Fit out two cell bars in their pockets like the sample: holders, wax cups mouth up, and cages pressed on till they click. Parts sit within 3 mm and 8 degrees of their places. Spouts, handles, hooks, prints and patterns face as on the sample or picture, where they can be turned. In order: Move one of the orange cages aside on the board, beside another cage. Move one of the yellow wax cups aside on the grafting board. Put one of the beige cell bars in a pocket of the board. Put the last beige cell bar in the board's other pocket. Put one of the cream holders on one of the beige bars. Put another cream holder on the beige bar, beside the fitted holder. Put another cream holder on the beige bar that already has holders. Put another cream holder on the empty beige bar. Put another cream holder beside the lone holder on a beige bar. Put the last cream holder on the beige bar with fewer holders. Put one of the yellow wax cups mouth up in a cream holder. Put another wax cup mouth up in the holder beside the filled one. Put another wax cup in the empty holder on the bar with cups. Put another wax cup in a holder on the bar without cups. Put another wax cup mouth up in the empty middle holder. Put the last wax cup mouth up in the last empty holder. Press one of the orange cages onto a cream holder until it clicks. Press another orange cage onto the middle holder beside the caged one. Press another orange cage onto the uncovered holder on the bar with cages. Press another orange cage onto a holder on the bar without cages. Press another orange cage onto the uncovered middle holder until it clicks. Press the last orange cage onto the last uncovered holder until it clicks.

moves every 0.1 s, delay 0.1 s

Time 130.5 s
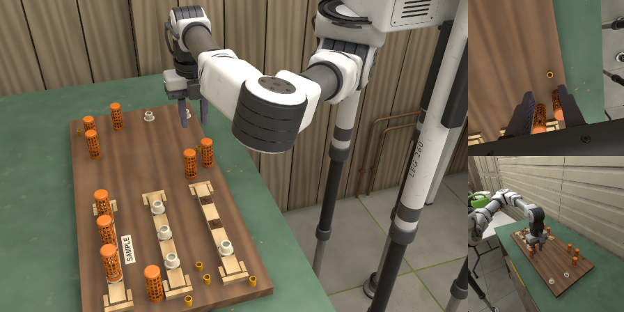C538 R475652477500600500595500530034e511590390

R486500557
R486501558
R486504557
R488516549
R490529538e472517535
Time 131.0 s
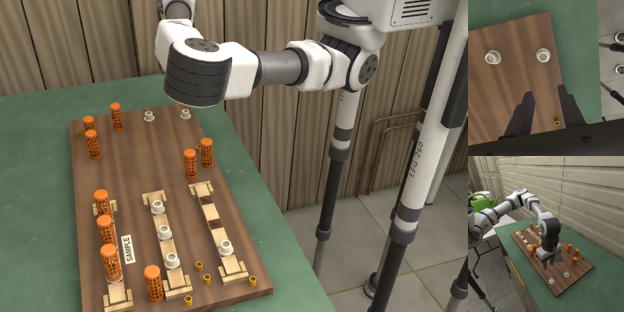C538 R468653505500600500595500530034e484587414

R494532522
R498526509
R500514501
R500505500
hold
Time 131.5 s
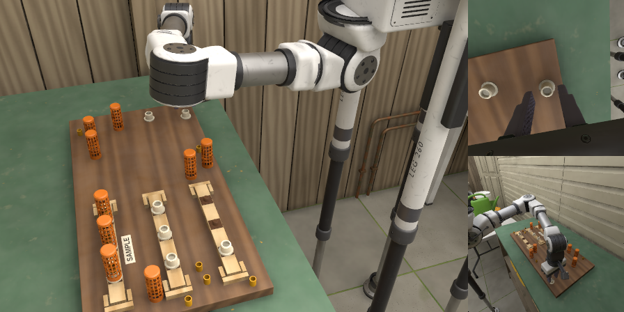C538 R467665514500600500596500530034e476594424

hold
R501506499
R501512498
R501515498
R500513499500500500480
R501509500
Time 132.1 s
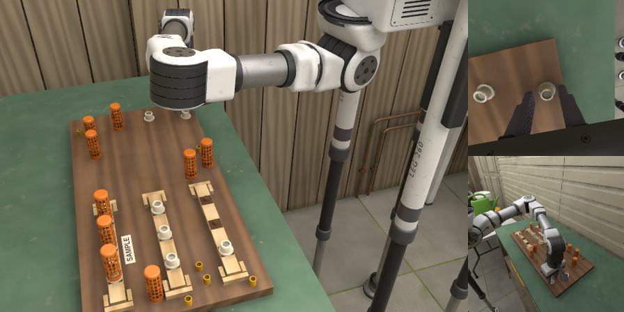C538 R467669513500600500596500530034e476596424

R500505500
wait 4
R500500500500500500493
R500500500500500500504
hold
hold
R500491500
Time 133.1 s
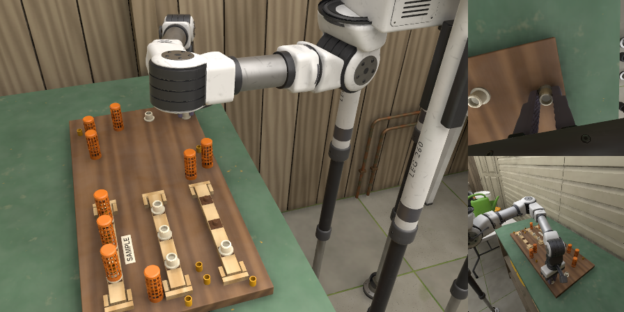C538 R467671513500600500596500529019e475597424

R500480499
R501465496
R503456491
R506459475
R509471460
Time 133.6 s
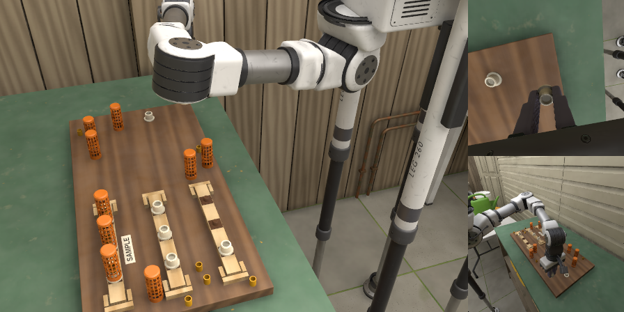C538 R467657511500600500596500530019e478590422

R511486448
R512495444
R513500443
R513500443
R513500443
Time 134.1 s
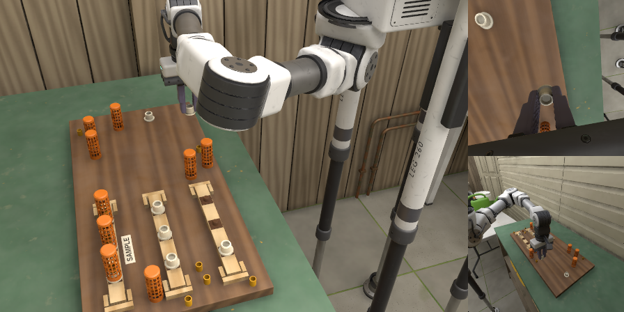C538 R473651484499600501596500530019e498588399

R513500443e560512463
R513500443
R513500443
R513500443
R513500443
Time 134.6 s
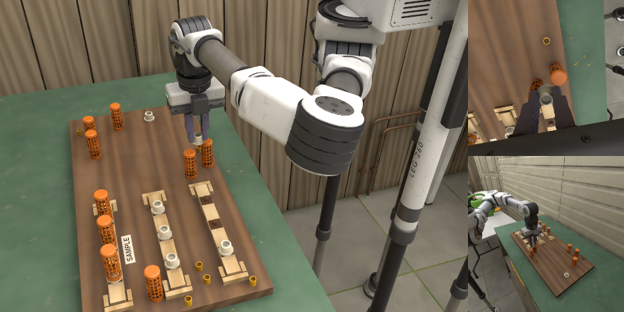C538 R479651455499600501595501530019e529593382

R513500443
R513500443
R513501443
R512504445
R511516452
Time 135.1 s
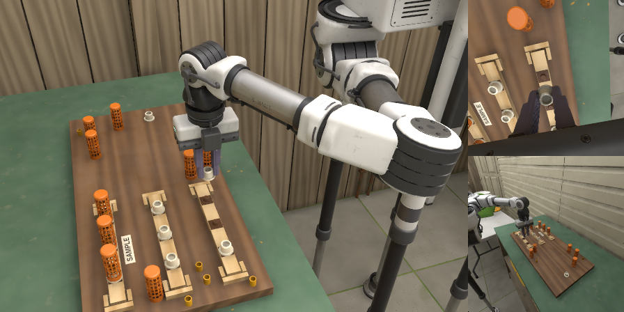C538 R487651423499600500595501530019e565600378

R509528462
R505531478
R502525490
R500514498
R500506500
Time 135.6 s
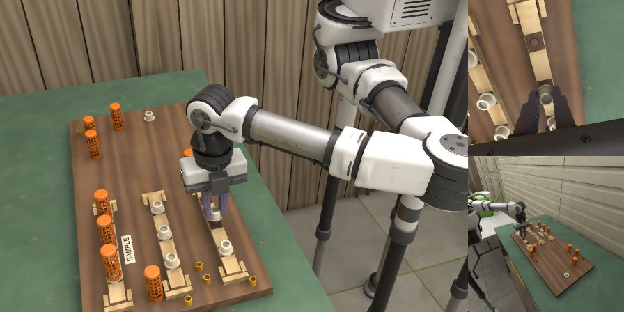C538 R489663413500600500595500530019e573607379

hold
hold
hold
R500503500
R500508500
R500511500
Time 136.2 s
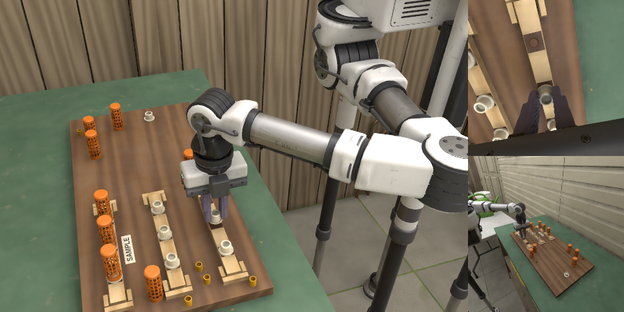C538 R489664413499600500596501530019e574607379

R500512500
R500512500
R500513500
R500512500
R500511500
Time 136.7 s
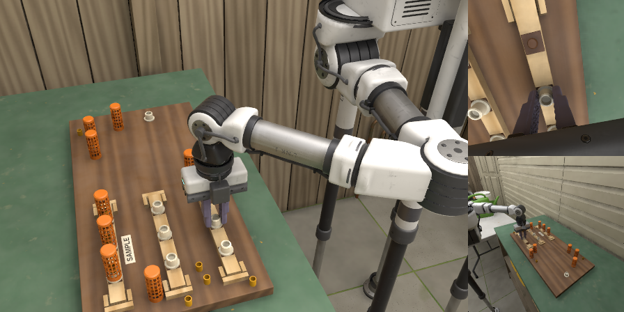C538 R489668413499600499596501530019e574609379

hold
hold
R500507500
R500503501501500500515
R500501501
R500500501
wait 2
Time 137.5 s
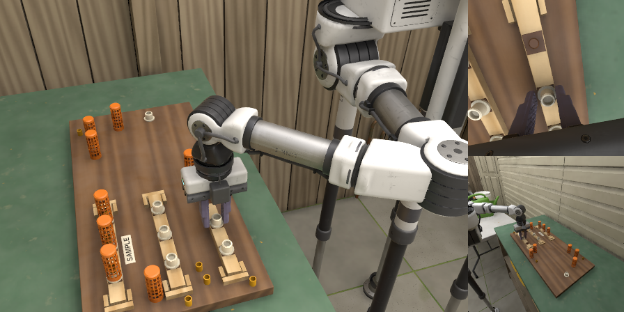C538 R489668413499600500596501530034e574609379

hold
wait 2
R500491500
R499480501
R497466506e492486499
R493459513
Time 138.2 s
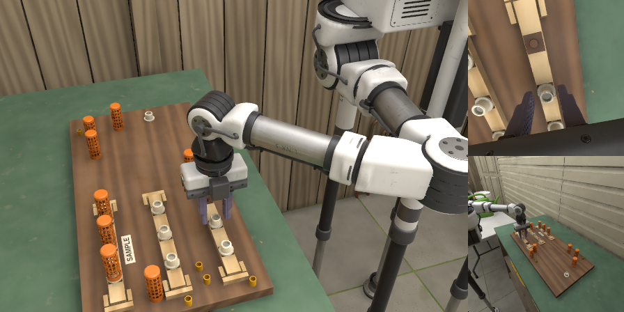C538 R489664413499600500596501530034e574607379

R486465528
R480479541
R476493550
R475501553
R475504553
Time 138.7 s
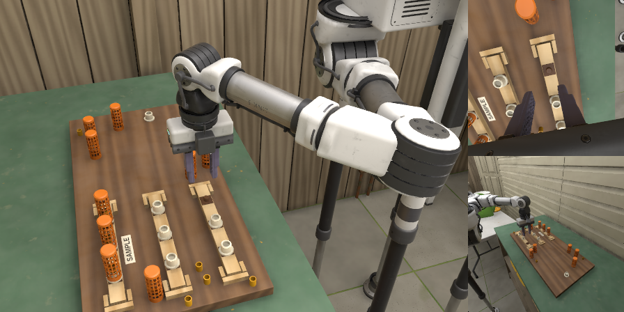C538 R481650428499600500595501530034e557599377

R475504553
R475504553
R475504553
R475504553e438497524
R475503552e440498529
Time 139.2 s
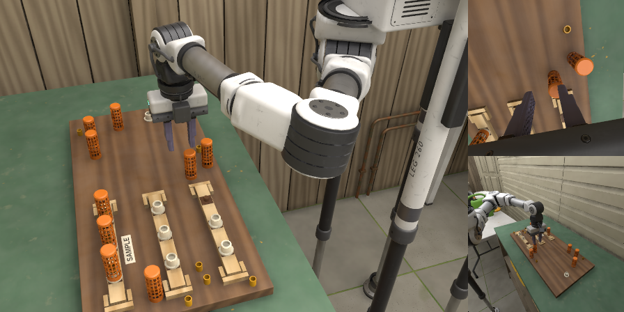C538 R469652455500600500596500530034e524594383

R475503552e443500532
R475503552
R475504553
R475504553
R475503553
